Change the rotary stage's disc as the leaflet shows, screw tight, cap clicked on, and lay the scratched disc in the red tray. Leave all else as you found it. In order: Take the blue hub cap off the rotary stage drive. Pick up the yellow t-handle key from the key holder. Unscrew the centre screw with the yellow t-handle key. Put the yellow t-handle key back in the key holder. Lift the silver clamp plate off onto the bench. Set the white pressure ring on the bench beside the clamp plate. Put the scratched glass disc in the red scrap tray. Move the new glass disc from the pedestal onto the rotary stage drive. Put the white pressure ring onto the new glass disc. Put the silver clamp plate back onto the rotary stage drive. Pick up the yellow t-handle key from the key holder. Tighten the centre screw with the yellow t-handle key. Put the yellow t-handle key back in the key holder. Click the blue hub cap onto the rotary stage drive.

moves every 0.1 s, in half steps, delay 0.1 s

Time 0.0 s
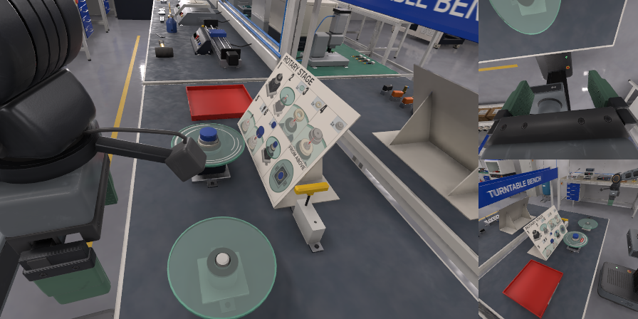C539 R466559289500600501529501404094e383491292

hold
R500502500
Re503490499
Re506478500
Re507472499
R500500500e506472500
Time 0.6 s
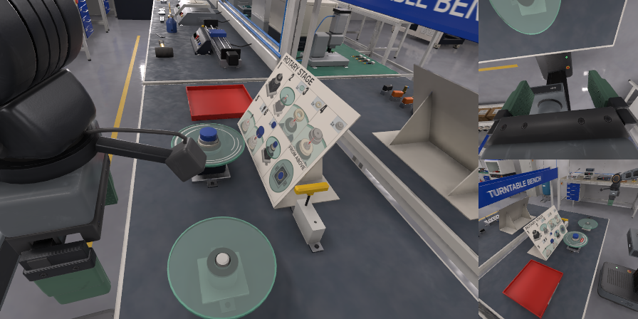C539 R466559289500600501529501404094e384489292

Re506478500
hold
hold
hold
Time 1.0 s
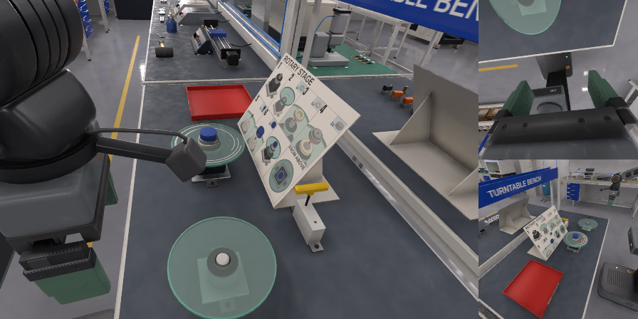C539 R466560289499600501529501404094e385484292

hold
hold
B500500501
B500500506
B500500515
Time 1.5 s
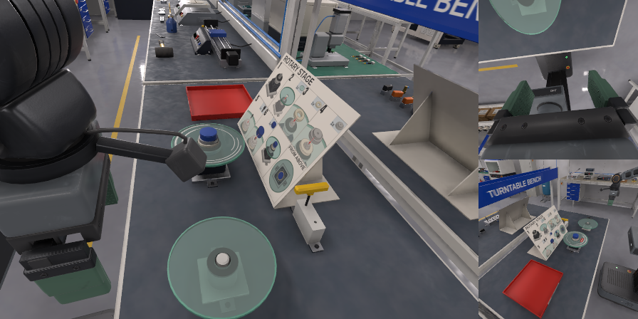C539 R466559289499600501529501404094e385484292

B500500526
B500500536
R499500502 B500500545
B500500553
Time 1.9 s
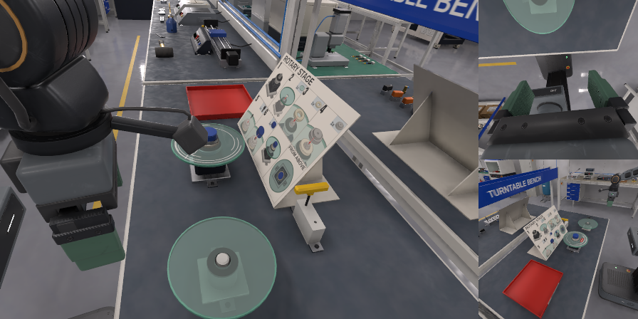C539 R465559298499600501536501407094e385484293

B500500560
B500500567
B500500572
R499498502 B500500577
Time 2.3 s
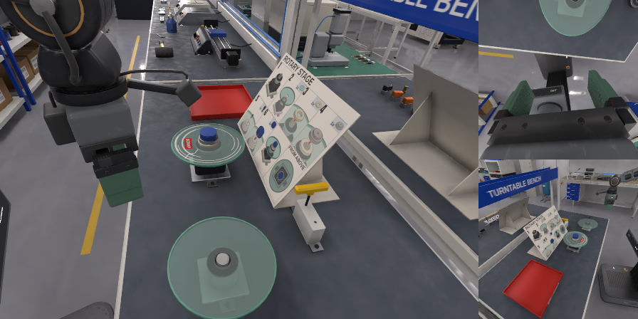C539 R462560318499600500553501415094e383484298

B500500580
B500500583
B500500583
B500500582
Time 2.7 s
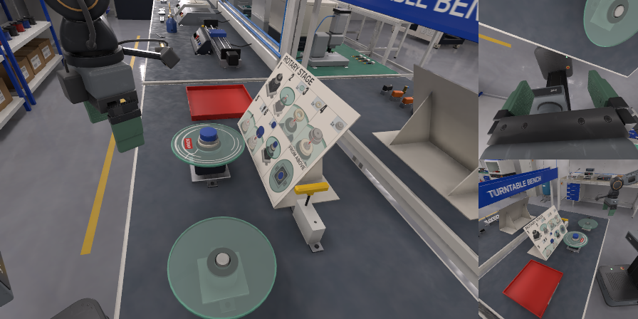C539 R451559341499600500571501430094e380484303

B500500580
B500500577
B500500573
B500500566
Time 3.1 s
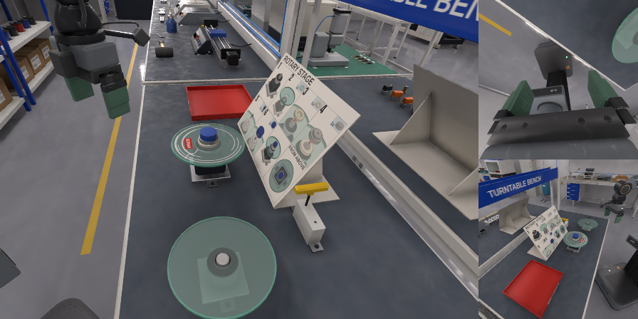C539 R436559362499600500586501449094e376484308

B500500559
B500500552
B500500544
R503500499 B500500534
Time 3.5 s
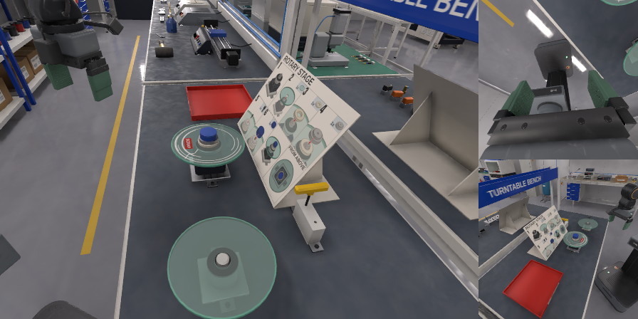C539 R423559374499600500593501464094e372484311

B500500525
B500500515
B501500505
B507500500
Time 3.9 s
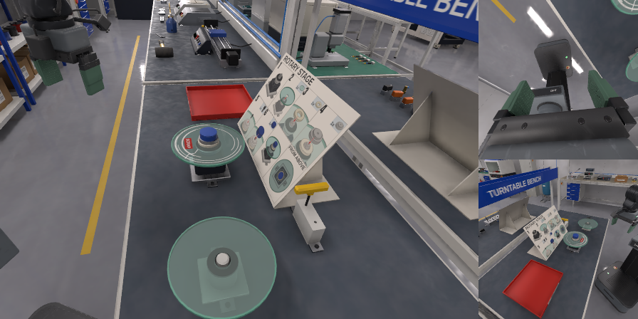C539 R417559378499600500595501470094e370484312

B516500499
R503502503 B527500499
B537500499
B545500499
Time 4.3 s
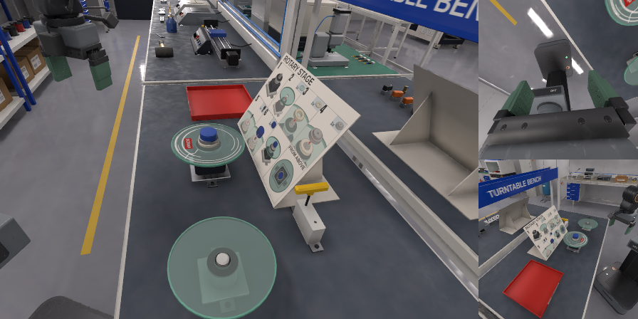C539 R420559385499600500595501470094e372484318

B553500500
B559500500
B565500500
B568500500
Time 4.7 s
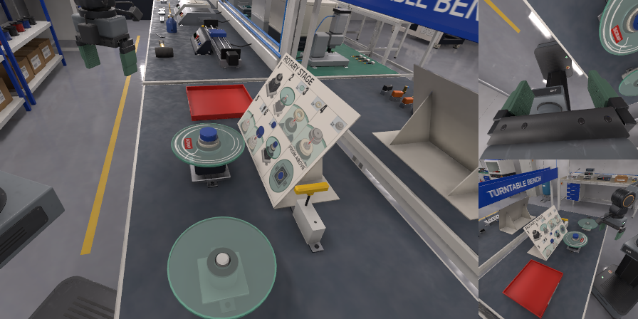C539 R427559407499600500595501470094e379484339

B570500500
B569500499
B568500499
B564500499
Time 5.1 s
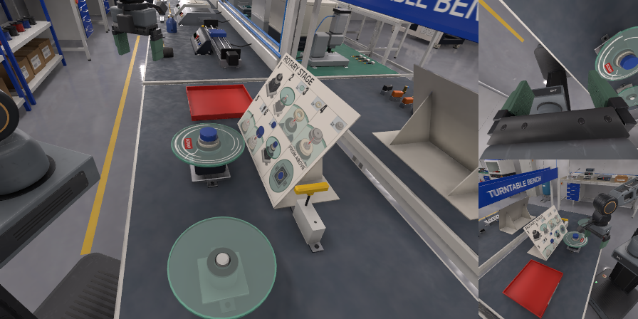C539 R436559436499600500595501470094e387484367

B559500500
B553500500
B546500500
B537500500
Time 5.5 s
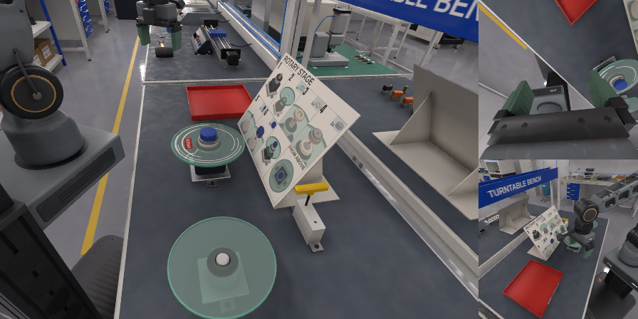C539 R444559459499600500595501470094e395484391

B527500500
B517500500
B506500499
B501500492
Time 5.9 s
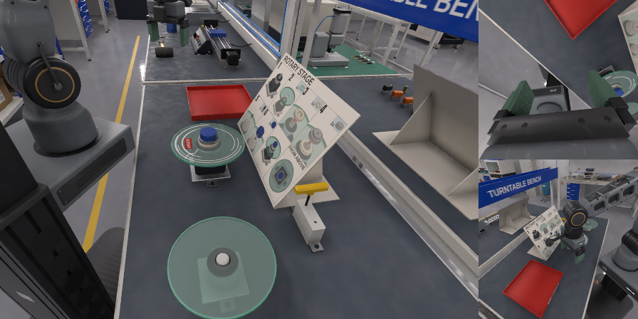C539 R447559469499600500595501470094e399484403

B499500480
B500500465
B500500453
R501500498 B500500442
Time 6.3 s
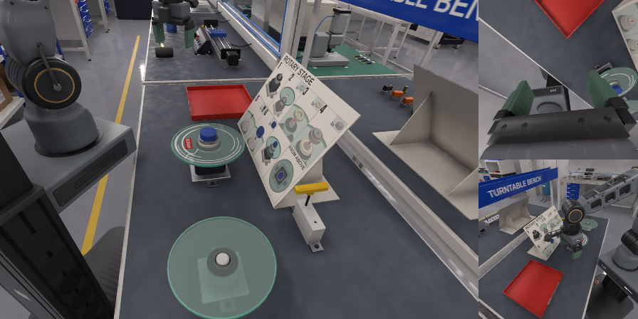C539 R453559464499600500593501463094e400484402

B499500434
R501500498 B500500428
B500500424
B500500423
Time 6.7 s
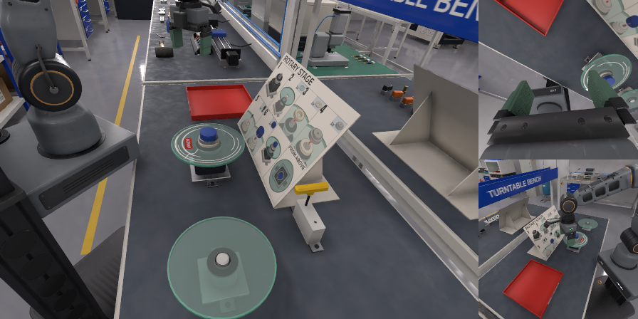C539 R468559449499600500584501445094e404484399

B500500424
B500500429
B500500434
B500500444
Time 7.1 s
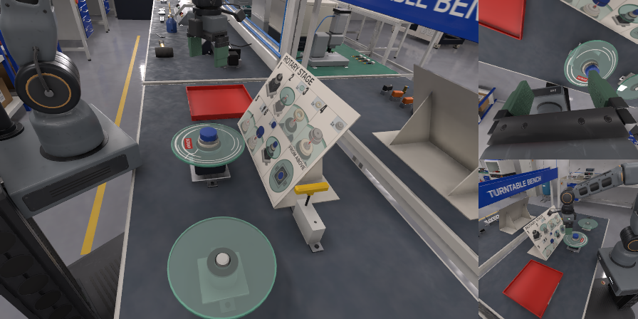C539 R482559430499600500570501428094e408484395

B500500454
B500500467
B500500480
R499500502
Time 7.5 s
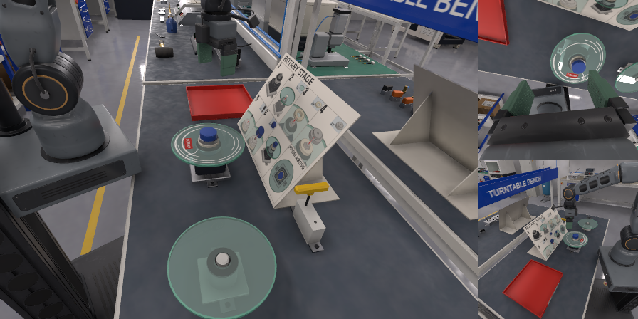C539 R487559418499600500560501420094e410484392

hold
hold
hold
R498512488500506500470 B500500500
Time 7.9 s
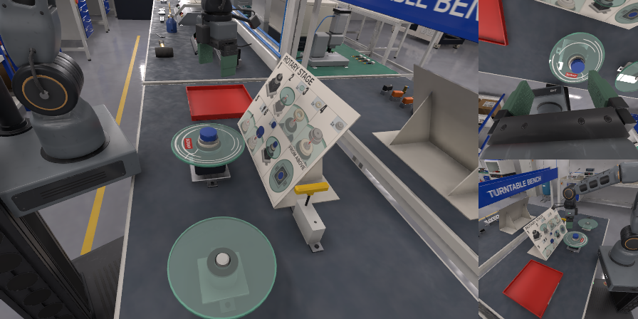C539 R487559417499600500560501420094e411484392

R495526476500514500500
R492540462500524500500
R491548453500528500500
R491554447500532500500
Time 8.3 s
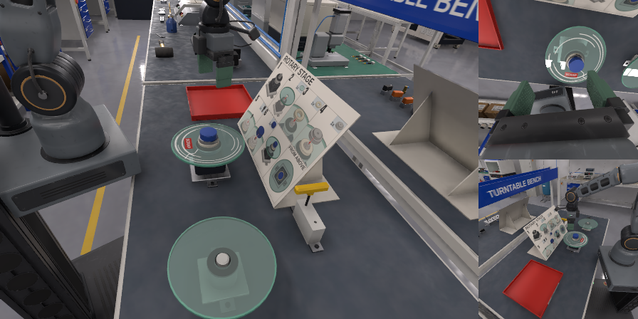C539 R486566411499600501549501413086e410484391

R490556444499534497500
R490558449498532499500
R491558458498526499500
R496552473500516500500
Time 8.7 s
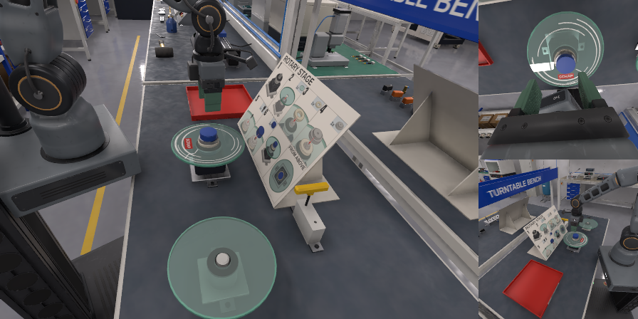C539 R484578400500600500528500404064e411484390

R496538488500508500500
R498520495
R500508500
hold
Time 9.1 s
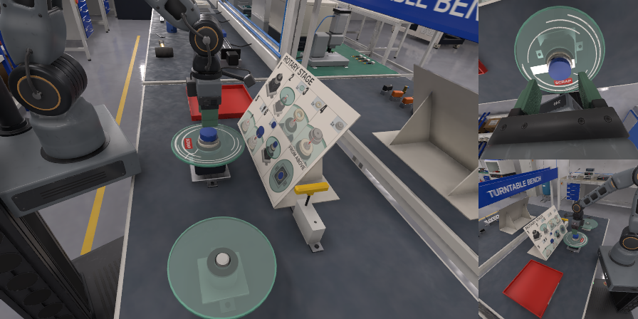C539 R483585398500600500522500402064e415485390

hold
R501518498
R500536496
R500544496
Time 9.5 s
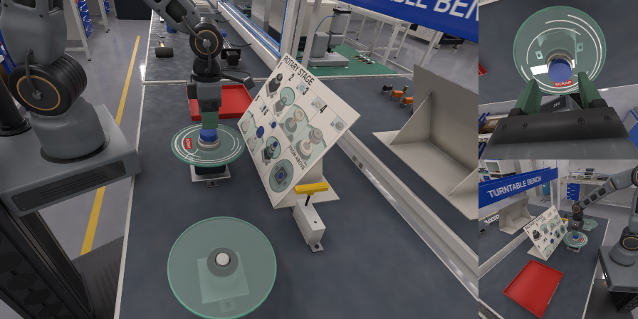C539 R483588397500600500522500403064e416485390

R501540496
R499536497
R500530500
R500516500
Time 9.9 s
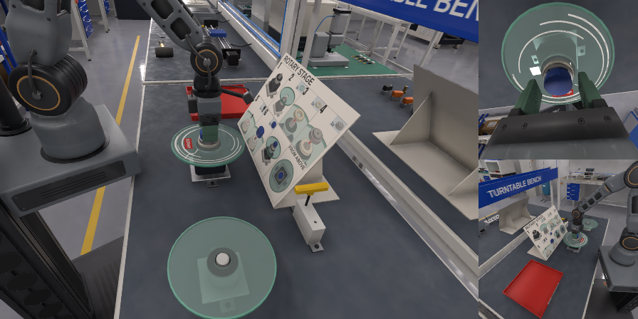C539 R483596397500600500522500403064e422487390

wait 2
R500500500500500500460
R500500500500500500460
R500500500500500500460
hold
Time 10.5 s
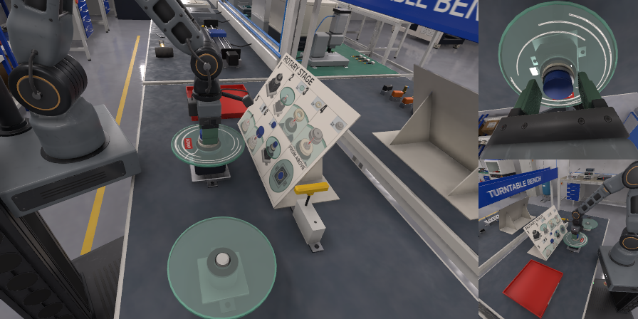C539 R483597397500600500522500403064e424487390

R500500500500500500460
R500500500500500500460
R500500500500500500490
R500500500500500500490
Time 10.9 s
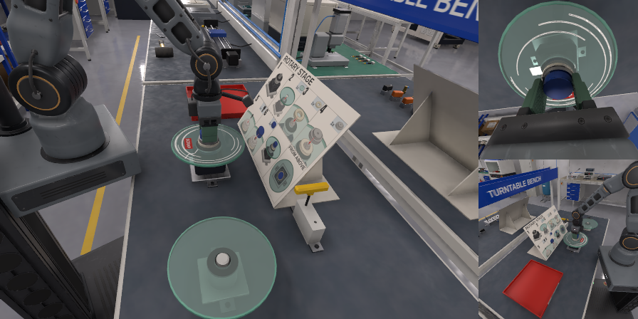C539 R483597397500600500522500403045e424487390

R500500500500500500490
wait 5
R500494500
R500488500
R500480500
R500476504
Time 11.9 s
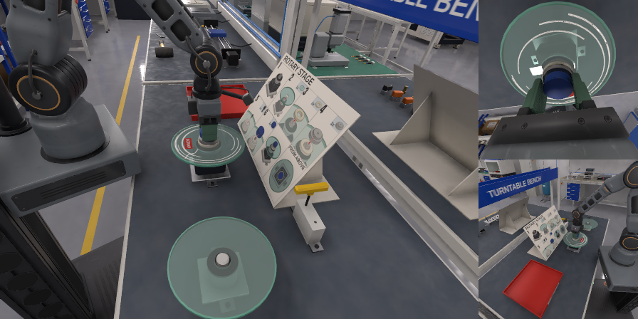C539 R483596397500600500522500403045e423487390

R504468521
R506464543
R510476571
R512492593
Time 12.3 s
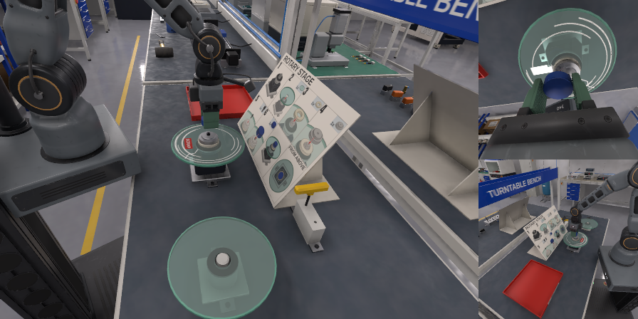C539 R484589403500600500522500402045e419486391

R514502605
R515504607
R515506607
R514514605
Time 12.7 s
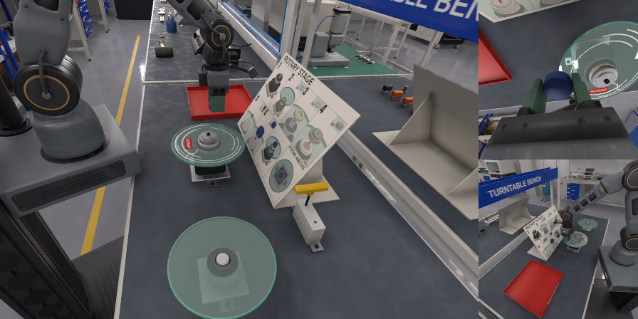C539 R487589425500600499522499403045e424488398

R513536591
R511564574
R508588544
R503600519
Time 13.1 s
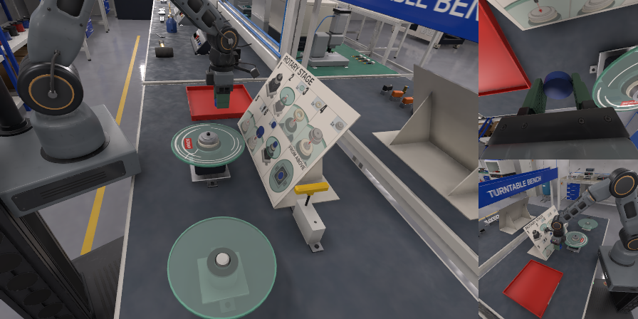C539 R490599443499600499522499403045e433494408

R500602504
R500596500
R500574500
R501552498
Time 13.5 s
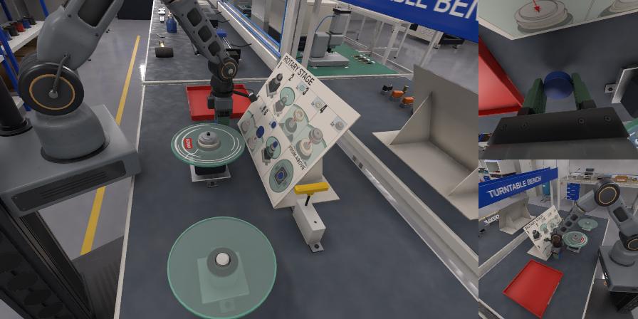C539 R490619444499600499522500403045e443503415

R501538498
R500530500501500498519
R500516500
hold
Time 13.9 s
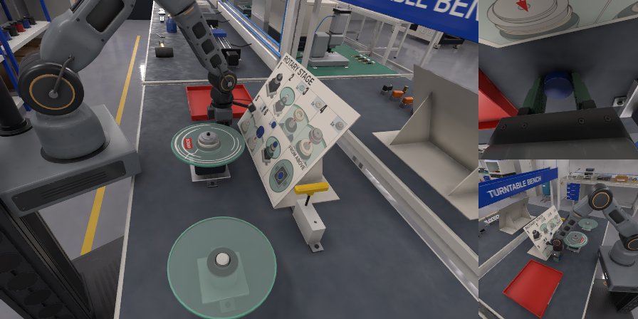C539 R490627444500600500522500402045e448508418

hold
R500502500
hold
hold
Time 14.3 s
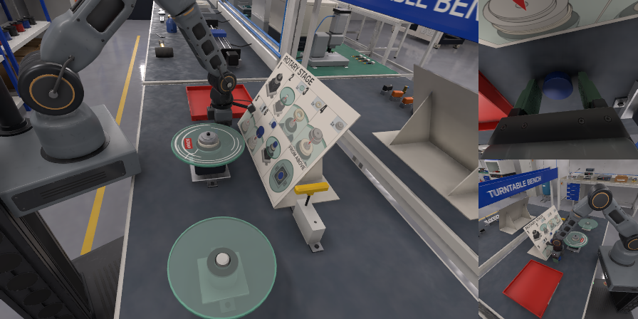C539 R490627444500600500522500402064e448508418

hold
R500474500
R500446500
R498418499
R500404500
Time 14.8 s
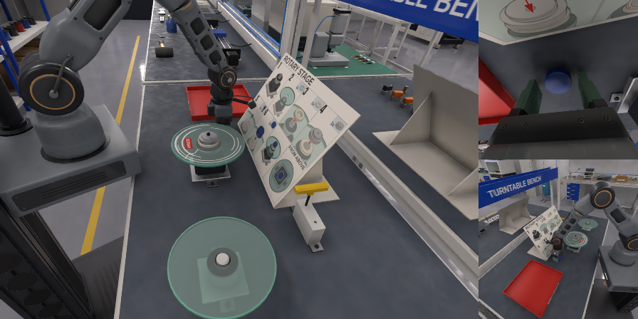C539 R490622444501600500522500402064e445505416

R500392500
R502390494499500502474
R513396477
R529412456
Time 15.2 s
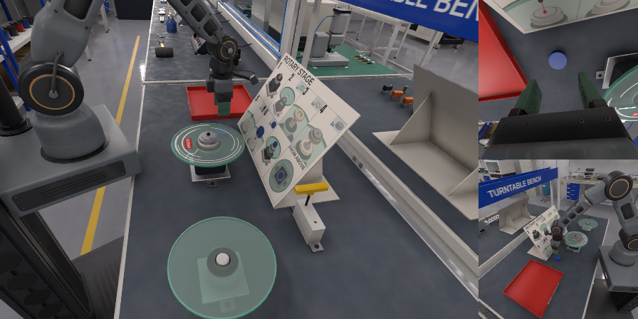C539 R490600444500600500522500403064e434495410

R544446429
R556478410
R561496402
R559498401
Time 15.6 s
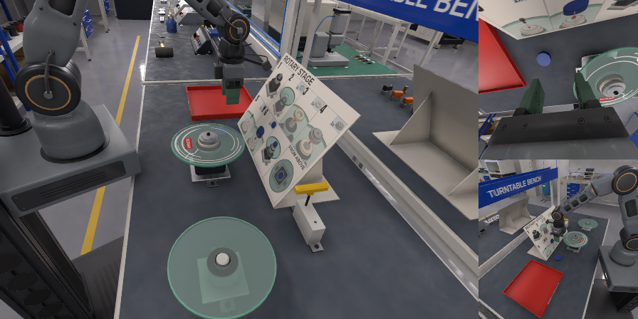C539 R498587430500600500522500403049e432492402

R559500401
R561500402
R561500402
R560500399
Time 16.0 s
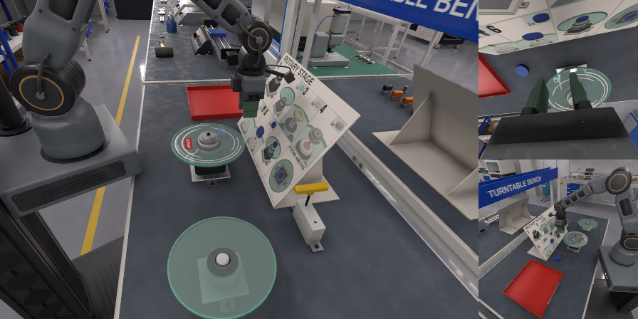C539 R511587409500600501522501403038e439495395

R560500399
R559500401
R559500403
R561500402
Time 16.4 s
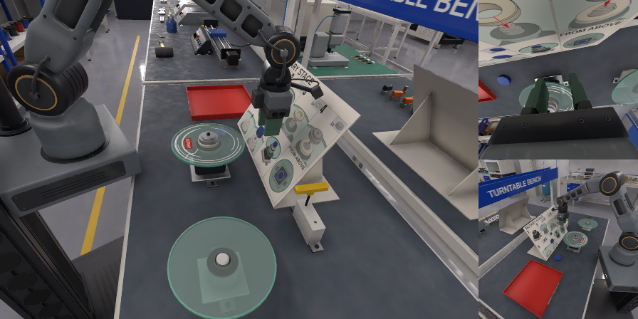C539 R524586388500600501522501403038e447500388

R561498402498500499500
R559500403
R557502407
R552508413
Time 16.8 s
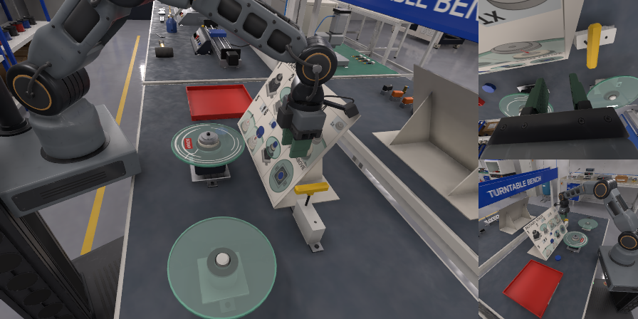C539 R536586367500600500523500403038e457509379

R537522441
R519532469
R506524490
hold
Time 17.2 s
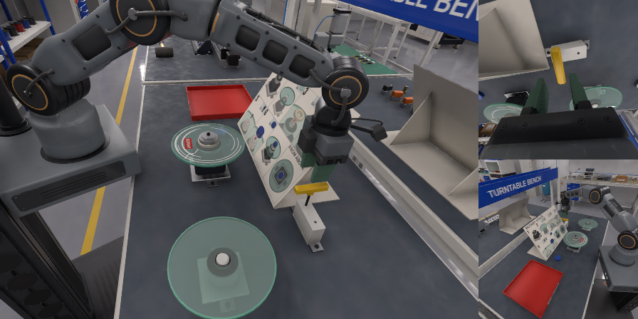C539 R544590354500600500523500403038e464521373

hold
hold
hold
hold
R501518503
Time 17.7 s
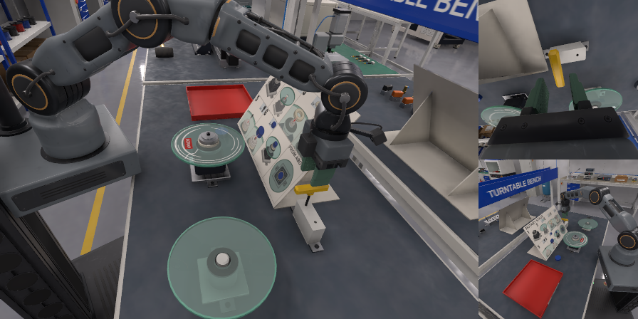C539 R544591354500600500523500403038e464521372

R503534503500498500500
R502542501
R500538500
R500534500
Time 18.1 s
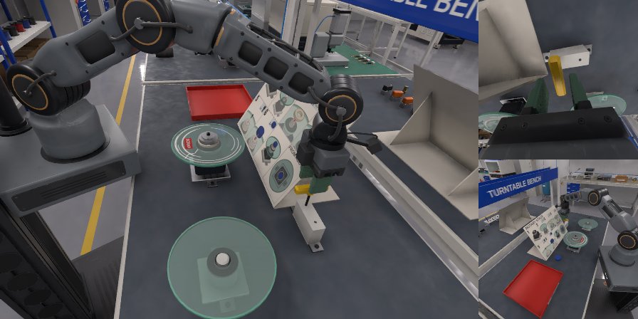C539 R545598354500600500523500403038e465523372

R502526501
R500516500
hold
hold
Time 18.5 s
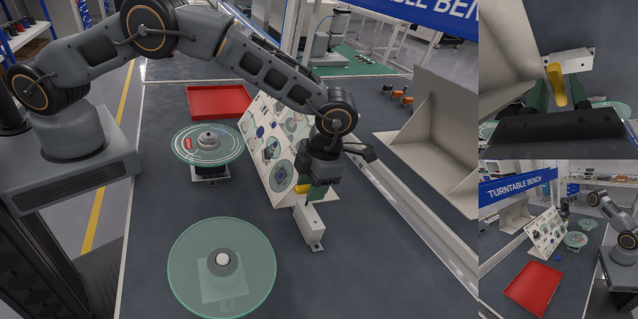C539 R545603354500600500523500403038e467525372

R500500500500500500462
hold
hold
hold
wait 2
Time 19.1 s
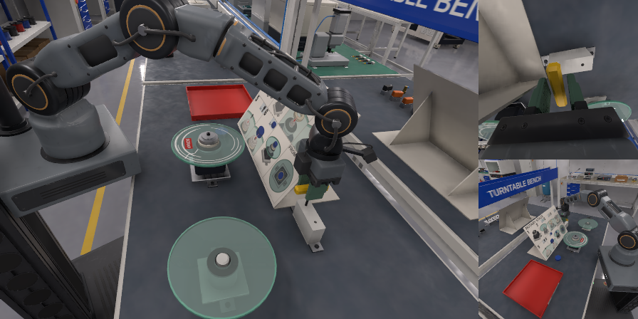C539 R545603354500600500523500403027e467525372

hold
hold
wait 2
R500478500
R500452500
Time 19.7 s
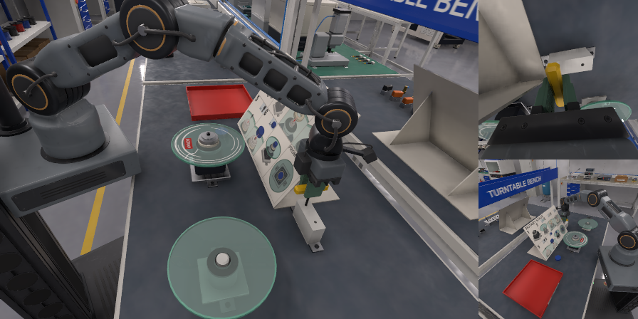C539 R545603354500600500523500403017e467525372

R500432500
R497426501500502500500
R494420504500512500500
R485418511500524500500
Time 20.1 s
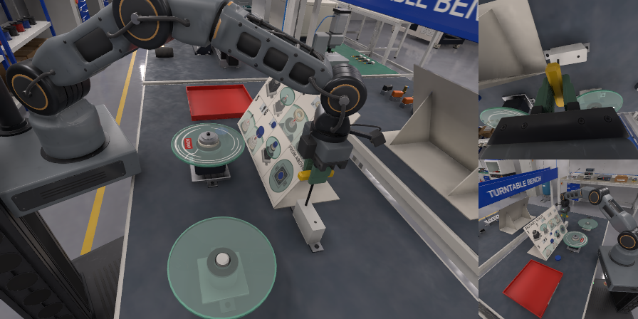C539 R545591354500600500523500403017e464521373

R464434524500534500500
R443456540500538500500
R429472549500536500500
R422480555502536501500
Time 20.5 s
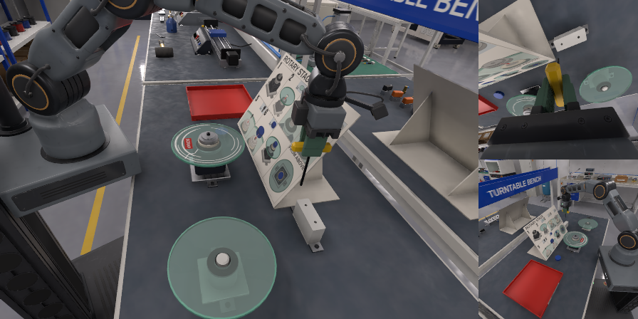C539 R538577359501600500501500400017e456509376

R421484557501536503500
R421484557501538503500
R419482556502538501500
R418482558500538500500
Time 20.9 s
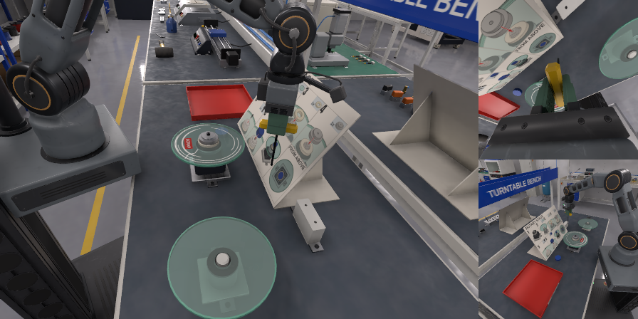C539 R521573371500600500474500404017e441496382

R419484556500538500500
R421486557502536501500
R421484557502536501500
R421484557501538503500
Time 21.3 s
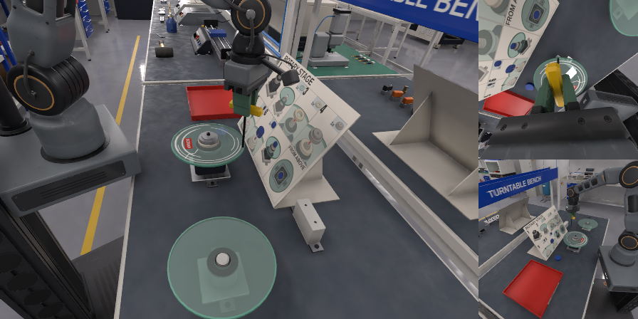C539 R504569383501600500448500415017e425488387

R424484555501536503500
R428486551502534501500
R446494537500528500500
R469502522500528500500
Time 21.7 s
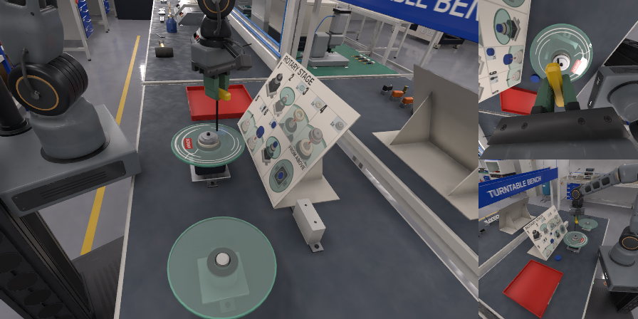C539 R487566394500600500427500431017e409484389

R492506510502552501500
R499502504502582501500
R500500500502598501500
R502500501500598500500
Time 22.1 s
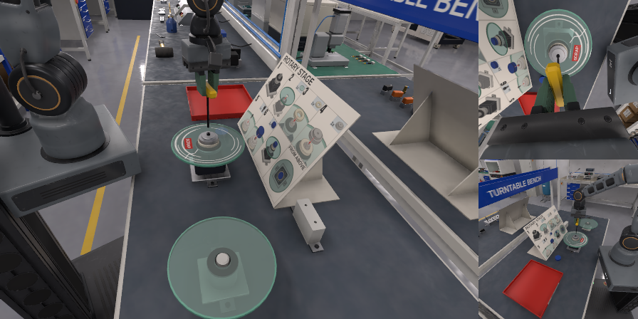C539 R483567397500600500406500465017e406484389

R503500499500600500500
R502500501501600498500
R502498501501600498500
R502498501500592500500
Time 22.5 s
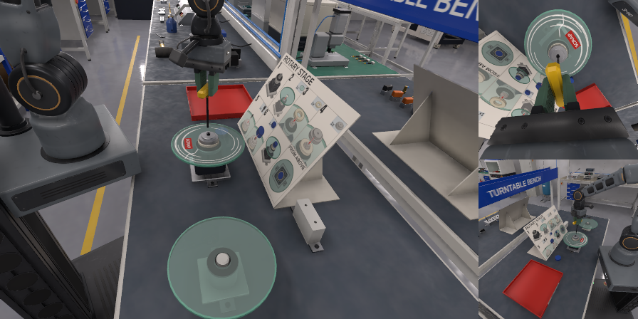C539 R484567397500600500407500536017e406484389

R501500498500560500500
hold
R500500500
hold
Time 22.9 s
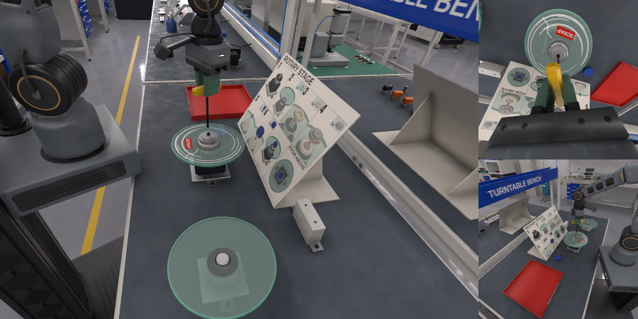C539 R484567397500600500432500573017e406484389

R500500500500500500500
hold
R500504500
R501514503
R503520503
